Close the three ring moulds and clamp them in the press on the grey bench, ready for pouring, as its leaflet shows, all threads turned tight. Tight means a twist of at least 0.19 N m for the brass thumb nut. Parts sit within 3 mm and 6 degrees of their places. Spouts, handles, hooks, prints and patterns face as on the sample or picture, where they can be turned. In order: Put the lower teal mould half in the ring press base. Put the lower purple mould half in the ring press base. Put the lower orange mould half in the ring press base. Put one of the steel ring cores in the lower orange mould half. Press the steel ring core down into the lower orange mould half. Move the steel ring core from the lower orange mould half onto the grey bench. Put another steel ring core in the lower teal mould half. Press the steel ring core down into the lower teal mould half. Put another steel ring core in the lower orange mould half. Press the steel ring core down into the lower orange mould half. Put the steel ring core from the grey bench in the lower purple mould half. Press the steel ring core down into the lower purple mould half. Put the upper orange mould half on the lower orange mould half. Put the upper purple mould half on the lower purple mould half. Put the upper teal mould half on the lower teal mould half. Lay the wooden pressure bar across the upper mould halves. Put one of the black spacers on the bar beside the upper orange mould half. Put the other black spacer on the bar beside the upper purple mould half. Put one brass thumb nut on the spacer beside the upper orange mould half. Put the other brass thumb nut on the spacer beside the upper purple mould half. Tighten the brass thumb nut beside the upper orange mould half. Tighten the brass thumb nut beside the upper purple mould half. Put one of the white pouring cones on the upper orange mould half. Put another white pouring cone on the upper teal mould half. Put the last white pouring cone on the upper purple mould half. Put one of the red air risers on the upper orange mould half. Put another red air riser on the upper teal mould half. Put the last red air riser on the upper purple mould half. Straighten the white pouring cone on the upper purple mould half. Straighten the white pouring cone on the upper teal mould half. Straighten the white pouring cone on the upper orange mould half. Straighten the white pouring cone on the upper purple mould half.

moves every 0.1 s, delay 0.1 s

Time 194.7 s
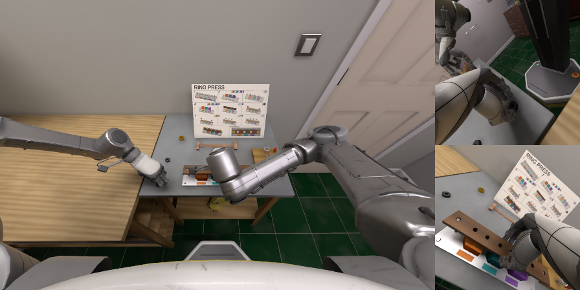C551 R502634329499600499501501600035t514525634i525575636m508576635r489546560e589587323 L438645318501600500406501533030t515472634i526427636m507426635r489457571e366537292 E500550

Rt504529491
R501502499t504529491
R501505499t504529491
R501506499t504529491
R501506499t504529491
R501506499t504529491
R501505499t504529491
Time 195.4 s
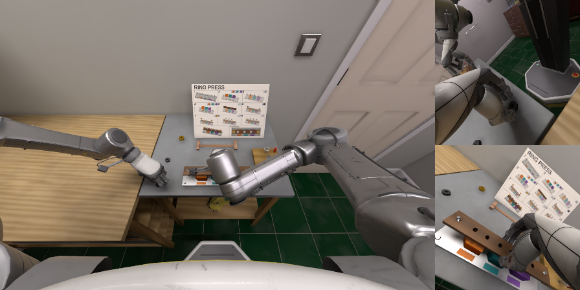C551 R502636329499600499501501600035t514525634i525575636m508576635r489546560e589589322 L438645318501600500406501533030t515472634i526427636m507426635r489457571e366537292 E500550

Rt504529491
R501501499t504529491
Rt504529491
Rt504529491
Rt504529491
Rt504529491
Rt503522494i499488497m499490497
Rt501508499i500496499m500496499 L501503499
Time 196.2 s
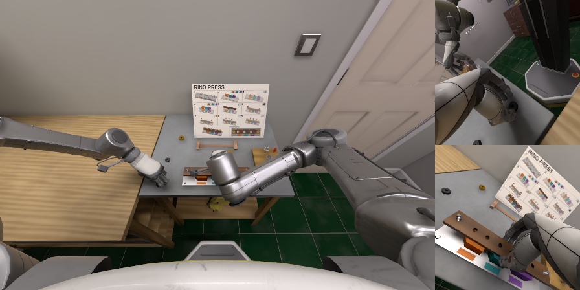C551 R502638329499600499501501600035t514525634i525575636m508576635r489546560e589590322 L438645318501600500406501533030t515472634i526427636m507426635r489457571e365537292 E500550

R501499499t500499500i500501500m500501500 L502507499500500501500
L502507499
Ri500501500m500501500 L501504499
Rt500500499i500501500m500501500 L501502499
R501497499t500498500i500504500m500503500 L501501499t500498500i500502500m500502500
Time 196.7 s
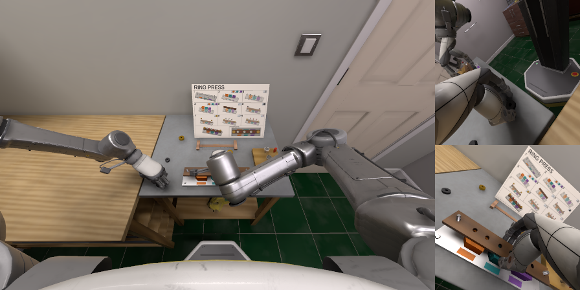C551 R502637329499600499501501600039t514522634i526577636m508577635r489546560e589590322 L438648318500600500406500533030t515472634i526427636m507426635r489457571e366539294 E500550

R501490499500499500500t499494500i499508500m500508500r500499503e501491504 L501501499t501495500i500506500m500505500
R502483500500496500500i500507500r500498506 Lm500505500
R506480506500490500500t500497500i500504500m499504500r500498508 Lt501495500i500506500m500505500
R512480513500484500500r500498507 Lt501496500i500507500m500505500
R517484519500482500500t500501500r500499505 Lt501496500i500507499m500505500
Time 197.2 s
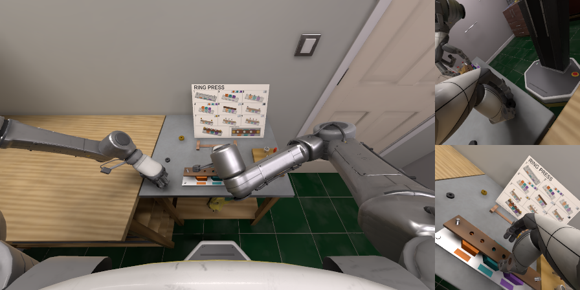C551 R503631331499600499490501600051t513517634i525584636m507585635r489544567e592584324 L438648318500600499406501533020t516468634i526431636m507432636r489457571e366539294 E500550

R521488523500481500500m500499500r500500503 Lt500498500i500508499m500506500
R522492525500481501500r500500502e543470486 Li499504499m500502499
R522495526501481501500 Lt500496499r500500498
R523497526501481500500 Lr500500497
R524497525500482500500
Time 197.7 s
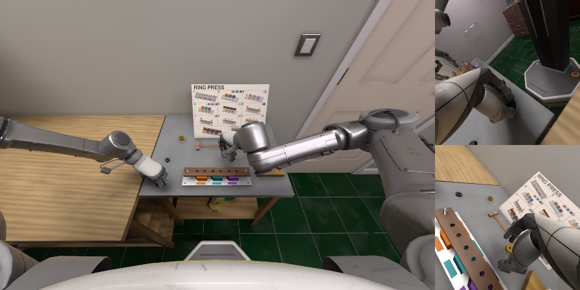C551 R514626344500600499456501590050t513518634i525584636m507584635r489543571e612568319 L438648318500600500406500533017t516467635i526435636m507435636r489457570e366539294 E500550

R526497523500482501500 L500495499r500499497
R528497519500481501500 L502488500500498501500
R531497512500481501500 L511481502500495501500
R534497504501482501500 L521477505500492500500
R534497496501482501500e520469480 L533475508500491500500e504494506
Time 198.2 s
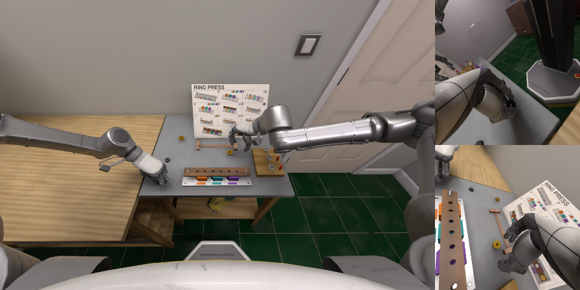C551 R529625354500600499428501569050t513518634i525584636m507584635r489543571e628555309 L441643319500600499404500528017t516467635i526435636m507434635r489456567e366536293 E500550

R531497488500481500500e516467482 L541475511500490500500e519484521
R528497482500481500500e514468482 L545476512500490500500
R527498478500482500500 L545477512501491500500
R526500476500482500500 L538483509501491500500
R523501474499481499500 L530488507500491499500
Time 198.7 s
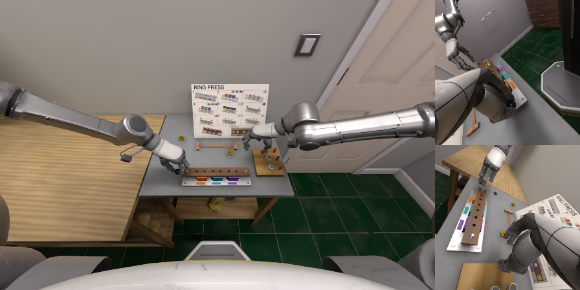C551 R544624346499600501408499540050t513518634i525584636m507584635r489543571e637539297 L463630326499600500401499511017t516467635i526435636m507434635r489456567e377526304 E500550

R522505475499481499500 L518498505500492499500
R520508477499481499500 L509504503501493499500
R513511483499481499500 L503504500
R506512490499482499500
R502508495499488499500 L500500499
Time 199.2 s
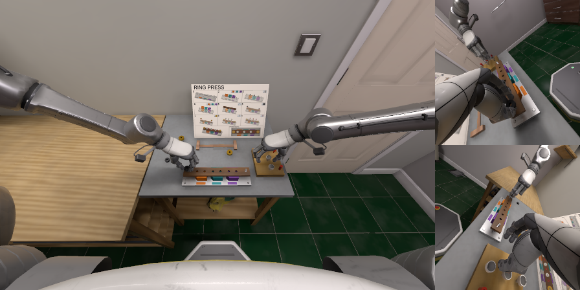C551 R555628336499600501400499506050t513518634i525584636m507584635r489543571e639529292 L470630328500600500400500499017t516467635i526435636m507434635r489456567e383524310 E500550

hold
hold
hold
hold
hold
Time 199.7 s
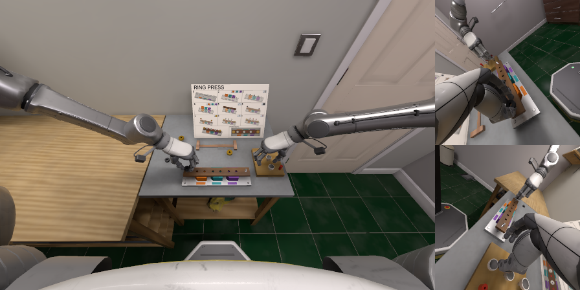C551 R555629335499600500400499499050t513518634i525584636m507584635r489543571e639531294 L470630328500600500400500499017t516467635i526435636m507434635r489456567e383524310 E500550

R498500498 L499500499
L498500499
hold
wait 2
L500500499499500500500
hold
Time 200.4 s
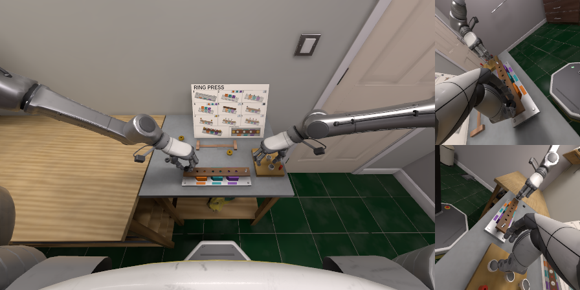C551 R555630335500600500400500499050t513518634i525584636m507584635r489543571e638531294 L470630328500600500400500499017t516467635i526435636m507434635r489456567e383525309 E500550

L500501500
L500502499500500501500
L499503499
L500503499
L500502499
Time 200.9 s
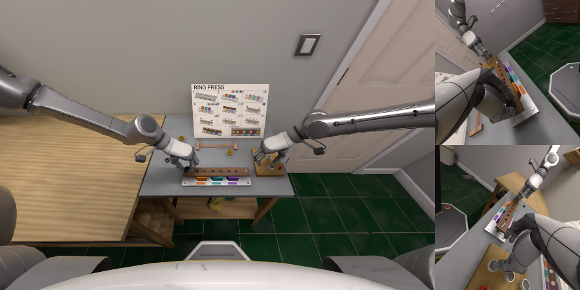C551 R555630335500600500400500499050t513518634i525584636m507584635r489543571e638531294 L470632328499600499400499500017t516467635i526435636m507434635r489456567e384525310 E500550

hold
hold
L499502499
L499504499
L500504499
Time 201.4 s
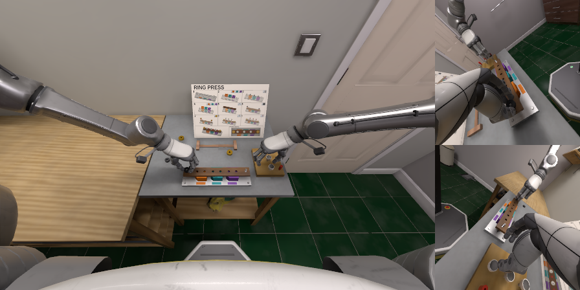C551 R555630335499600500400499499050t513518634i525584636m507584635r489543571e638531294 L470633328499600499400499499017t516467635i526435636m507434635r489456567e384526310 E500550

L500503499
L500502499
L500501499
hold
hold
R503493500 Lt500496499i500502500
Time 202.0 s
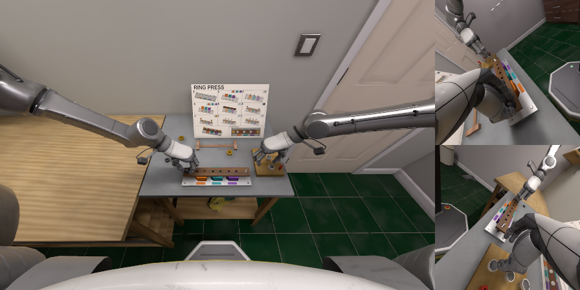C551 R555630335500600500400500499050t513518634i525584636m507584635r489543571e638531294 L470635328499600499400499499017t516467635i526435636m507434635r489456567e384527311 E500550

R508487502 Lt500499500i500501500m500501500
R518486505 L500498499t500501500i500499500m500499500
R528488508
R532491510 L500498499t500501500i500499500m500499500
R530493509 L500497499t500499500i500501500m500501500
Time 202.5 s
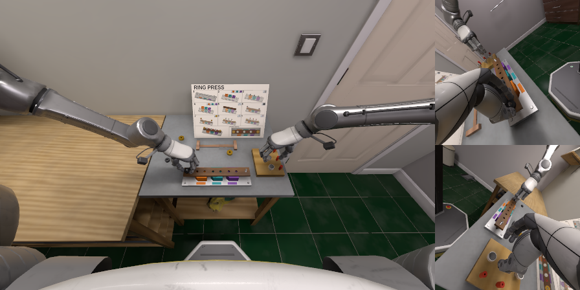C551 R562624337499600500400499499050t513518634i525584636m507584635r489543571e642530288 L470634328499600499400499499019t515469635i526434636m507434636r489456567e384527311 E500550

R523494507e503498494 L499491499t500501500i500499500m500498500
R515496505500501499500 L498486500500501500500t499504500i500495500m500495500
R507498502 L492486505500505500500t499506499i499492499m500493499r500501502
R502499500500500499500 L484490510500509500500t499504500m500494500r500501503
L476496517500510499500t500501500m500497500r500501504
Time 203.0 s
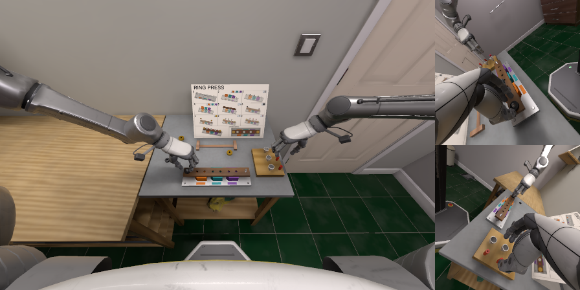C551 R573622341500600500400500500050t513518634i525584636m507584635r489543571e644529284 L468630329499600499400499503027t515472635i526429636m507429635r489456567e382524309 E500550

L469502522500510499500t500499500i500499500
L463506526500510500500
L460509528500510500500
L462514527500510500500
L466519525501510501500
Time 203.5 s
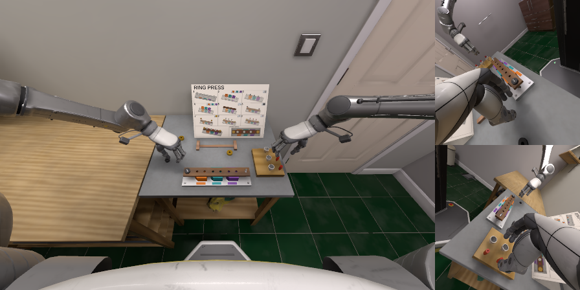C551 R573622341500600500400500499050t513518634i525584636m507584635r489543571e644529284 L452631342500600499402500522031t515473634i525426636m507426635r489457571e376531304 E500550

L476523518501510501500
L485525510500510501500
L493521504500508501500
L498515501501505500500
L500507499501503500500
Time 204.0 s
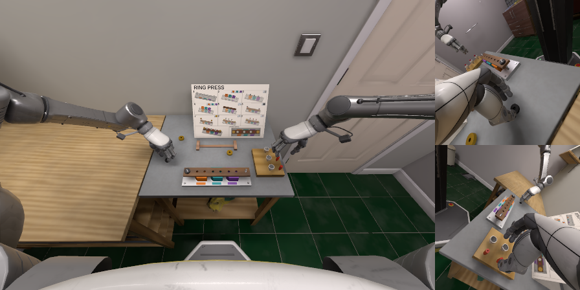C551 R573622341500600500400500499050t513518634i525584636m507584635r489543571e644529283 L440643350500600499408500539030t515473634i525426636m507426635r489457571e378542308 E500550

hold
L500499499
hold
L500500500
L500504500
L500507499
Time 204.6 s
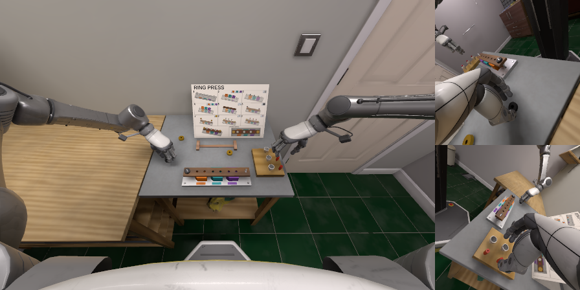C551 R573622341500600500400500499050t513518634i525584636m507584635r489543571e644529284 L440645350500600500409500542030t515473634i525426636m507426635r489457571e379543309 E500550

L500507499501499500500
L500504500
L500502499
L500502499t500498500i500502500m500502500
Lt501495500i500506500m500505500
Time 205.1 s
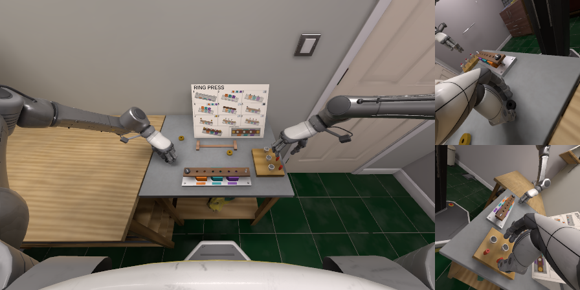C551 R573622341500600500400500499050t513518634i525584636m507584635r489543571e644529284 L440648351500600500409500541030t515473634i525426636m507426635r489457571e379546310 E500550

L499501499
Lt501495500i500506500m500505500
Lt501496500i500507500m500505500
Lt501496500i500507499m500505500
L499502499t500501500i500508499m500503500
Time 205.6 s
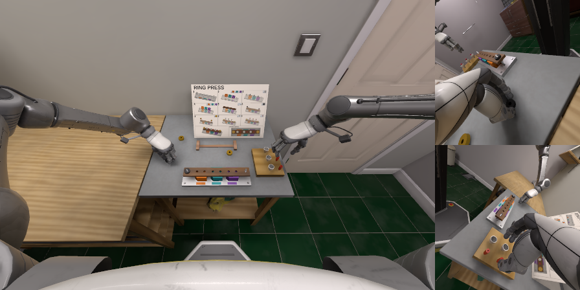C551 R573622341500600500400500499050t513518634i525584636m507584635r489543571e644529284 L440649351500600500409500541019t516467634i526431636m507433636r489457571e379546310 E500550

Lt500497499i499503499
Lt500496499i499503499m500501499r500499498
Lt501493499i499503499m500502499
L499500499t501494499r500500497
L499495499500499501500r500500498
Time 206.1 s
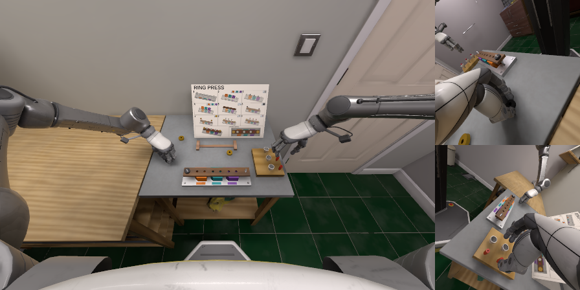C551 R573622341500600500400500499050t513518634i525584636m507584635r489543571e644529284 L440649351500600500409500541017t516467635i526434636m507434635r489456569e379546310 E500550

L500486499500498501500
L506475497500497500500
L514469495500495500500
L528471492500495500500
R500499499 L541475490500495500500
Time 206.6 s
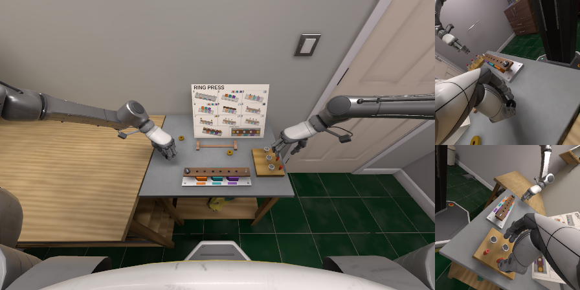C551 R573622341500600500400500499050t513518634i525584636m507584635r489543571e644529284 L444638350499600500406499535017t516467635i526434636m507435635r489456567e378539308 E500550

L550483488500494500500e519485514
L553489487500494499500
L554493485500495499500
L554494485500495499500
L555494485500495499500
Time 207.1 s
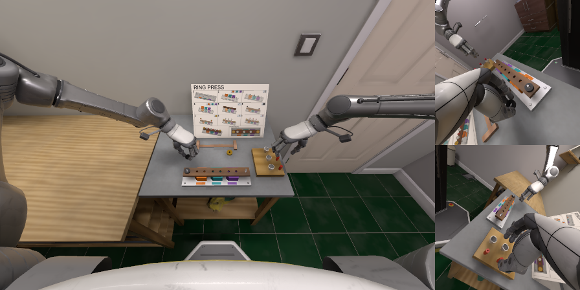C551 R573622341500600500400500499050t513518634i525584636m507584635r489543571e644529283 L472631343499600500403499526017t516467635i526434636m507435635r489456567e388531315 E500550

L554494486500494499500
L554495486501494499500
L554495486501495499500
L554494485500495499500
L554494486500494499500
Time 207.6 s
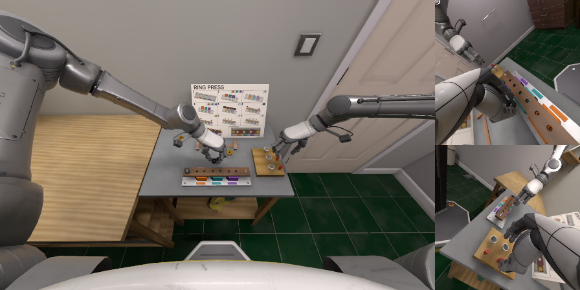C551 R573622341500600500400500499050t513518634i525584636m507584635r489543571e644529283 L501628336499600500401499515017t516467635i526434636m507435635r489456567e409526326 E500550

L554495486501494499500
L551497486501495499500
L544500488500495499500
L535503490500494499500
L522507494501494499500
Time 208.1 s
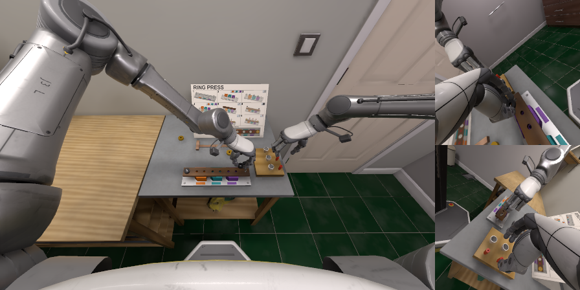C551 R573622341500600500400500499050t513518634i525584636m507584635r489543571e644529284 L528627330499600499400499505017t516467635i526434636m507435635r489456567e436520331 E500550

L510509497501495499500
L503506499
L500502499500499500500
hold
hold
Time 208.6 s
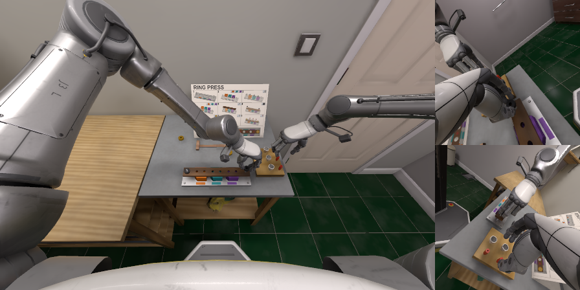C551 R573622341500600500400500499050t513518634i525584636m507584635r489543571e644529284 L533631329499600500400499499017t516467635i526434636m507435635r489456567e444521331 E500550

L498500499
L498501499
L498502499
L499503499
L499503499
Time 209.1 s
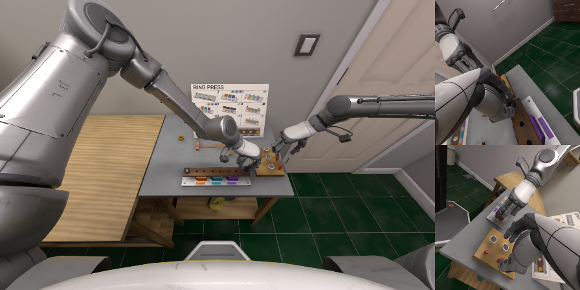C551 R573622341500600500400500499050t513518634i525584636m507584635r489543571e644529284 L532631329499600500400499499017t516467635i526434636m507435635r489456567e444522332 E500550

L499503499
hold
L499500499
hold
hold
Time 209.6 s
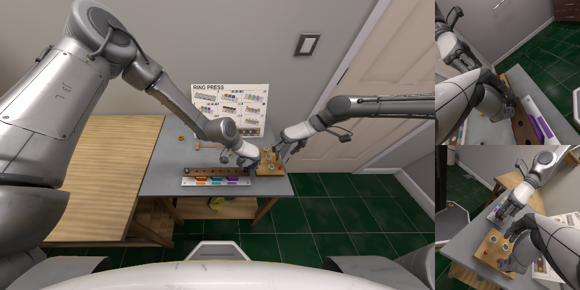C551 R573622341500600500400500499050t513518634i525584636m507584635r489543571e644529284 L532633329499600500400499499017t516467635i526434636m507435635r489456567e444523332 E500550

L500501499
L499504499
L499505499
L499504499
L499502499
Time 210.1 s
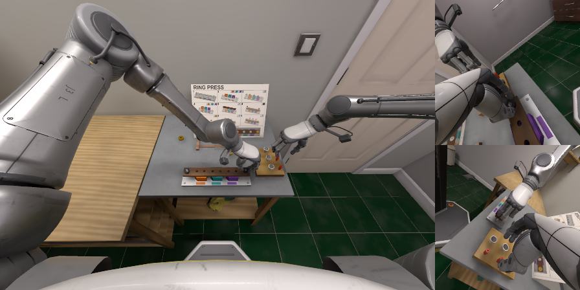C551 R573622341500600500400500499050t513518634i525584636m507584635r489543571e644529284 L532635329499600500400499499017t516467635i526434636m507435635r489456567e444525332 E500550

hold
L499500499
hold
hold
Lt500497500i500501500m500501500
L499499499t500499500i500501500m500501500
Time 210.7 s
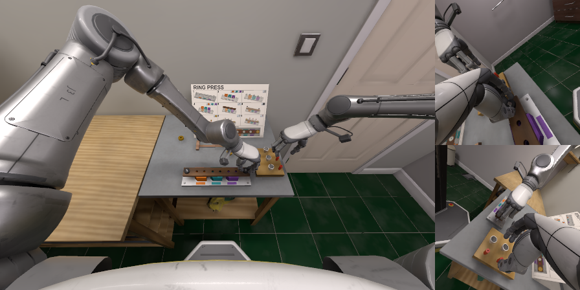C551 R573622341500600500400500499050t513518634i525584636m507584635r489543571e644529284 L532635329499600500400499499017t516467635i526434636m507435635r489456567e444525333 E500550

Lt500501500i500499500m500499500
hold
Lt500501500i500499500m500498500
Lt500502500i500498500
L499498499t499506500i500495500m500495500
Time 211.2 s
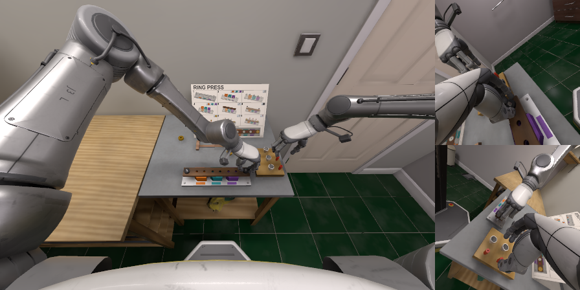C551 R573622341500600500400500499050t513518634i525584636m507584635r489543571e644529284 L532635329499600500400499499019t515468635i526433636m507433636r489456567e444525333 E500550

L499496499t500501500i500499500m500499500r500500501
L499490499500498500500t500502499i500497499m500497499r500500502
R498499499t500502500i500498500m500498500 L497485501500495500500t500503499i500495499m500495499r500500503
R492501501500501500500t501505500i500495500m500495500 L489486506501489500500t499507500i499491500m500491500
R485503504500502500500t500504500i500498500m500498500r500500499 L479492513501485500500t499506500r500500502
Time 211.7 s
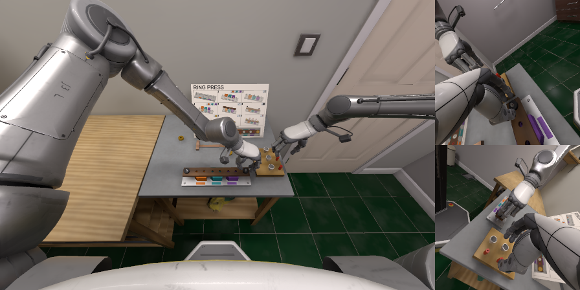C551 R573622341500600500400500499049t513518634i525584636m507583635r489543571e644529284 L532631329499600500400499495027t515472634i526428635m507429635r489456569e444521331 E500550

R476505508500503500500t500501500i500499500r500500501 L468498521500483499500i500496500
R468508511500503500500i500499500m500500501r500500501e485504526 L460501527500483499500m500498500
R460511513501503500500t500503500i500497500m500498500r500500499e479504533 L455504530500482500500
R456512514501503500500t500501500i500498500m500499500r500500499e475506536 L454505531500483500500
R455512514501503500500t500503499i500498499m500498499e471506537 L454505531500483500500
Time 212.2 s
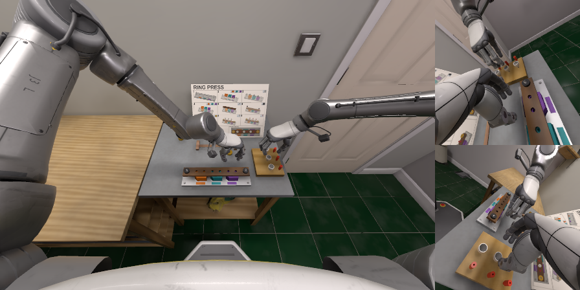C551 R559626346500600500400500504043t514521634i525580636m507580636r489543572e637531295 L515630341500600500406500465040t514477634i526421635m507421635r489456571e430518329 E500550

R454512515501504500500t500501500i500500499m500499500r500500501e467506537 L454505531500483501500
R453512515t500500501i501500500e464506536 L454505531501483501500e474501493
R454513515501503500500t500499500i500501500e462507534 L454505531501482500500e474503493
R455513515501504501500e461507532 L454505531501482500500e476505493
R458514513501503501500e462508528 L453506531500483500500e478506493
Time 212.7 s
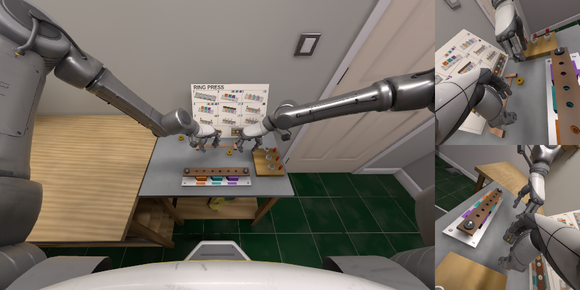C551 R535634355501600500400501510040t514523634i526579635m507579635r489543571e619533314 L490634358500600500423500436041t514477634i526421635m507421635r489456571e413519325 E500550

R465513511501503500500 L454505531500483500500
R474513508501503500500 L455505531501483501500
R485512504501503501500 L456505531501483501500
R494512501 L458506530501483500500
R498507500 L464508525501483500500
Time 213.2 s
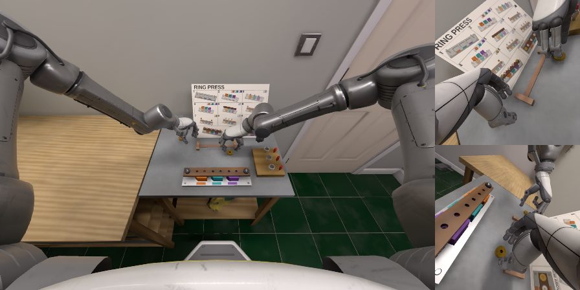C551 R519641361500600500401500515040t514523634i525579635m507578635r489543571e605537324 L465637376500600500447500415041t514477634i526421635m507421635r489456571e403522321 E500550

L471509520501483501500
L482510512501485501500e501513504
L492511505501488501500e500516504
L497507500
L501502499500498500500
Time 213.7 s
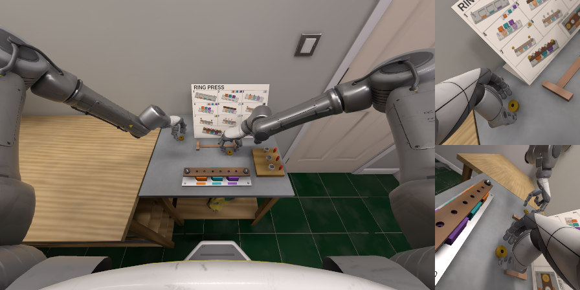C551 R518643361500600500401500516040t514523634i525579635m507578635r489543571e604539325 L451643386500600500474500404041t514477634i526421635m507421635r489456571e399528321 E500550

hold
hold
hold
hold
R500499497
R501499497 L501498498
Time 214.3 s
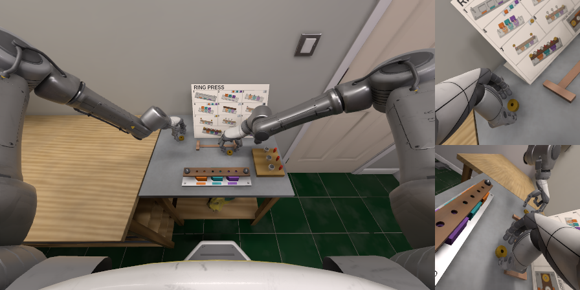C551 R518643361500600500401500516040t514523634i525579635m507578635r489543571e604539325 L451644386500600500476500403041t514478634i526421635m507421635r489456571e400528321 E500550

R501500497
hold
hold
hold
R499505498
R500510498500501499500
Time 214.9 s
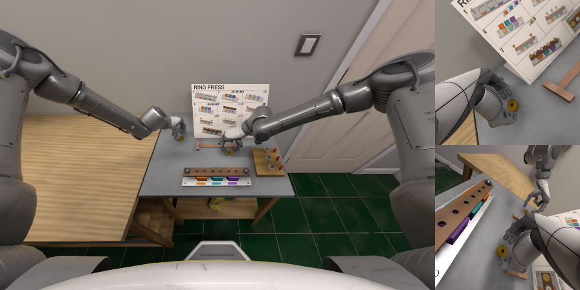C551 R518643361500600500401500516040t514523634i525579635m507578635r489543571e604539325 L452643386500600500475500403041t514478634i526421635m507421635r489456571e400528321 E500550

R500510499
R499507499t500501501m500498500
R499504498t501504501i500497501m500495500
R500502498m500495500
Rt501505500i500496500m500495500
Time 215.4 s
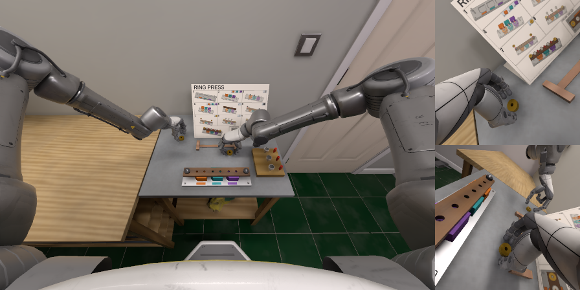C551 R518648361501600500401501517038t514523634i525579635m507577635r489543571e604543325 L452643386500600500475500403041t514478634i526421635m507421635r489456571e400528321 E500550

Rt501506500i500494500m500495500
Ri500494500m500495500
Rt501505500i500495500m500495500
Rt500500499i500494500m500499500
R500498498i500494499
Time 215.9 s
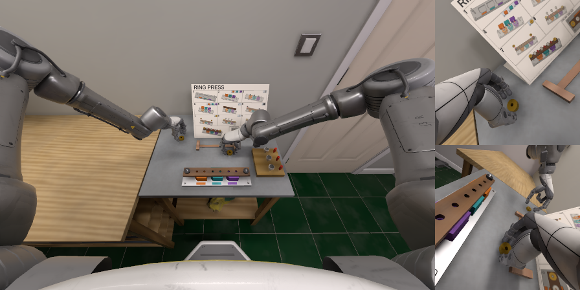C551 R518648361501600500401501517025t515529635i525571636m507570636r489543571e604544325 L452643386500600500475500403041t514478634i526421635m507421635r489456571e400528321 E500550

R499493497500498500500i500494500m500500499
R497486496500495500500t501513498i499496499m500494498r500500499
R488483490500489500500t503524494i499494497m500490496r500500497 L500499499
R478483483500484500500t503527492i498492496m499488496
R468483476500482499500t503527491i498488496m499487495r500500497
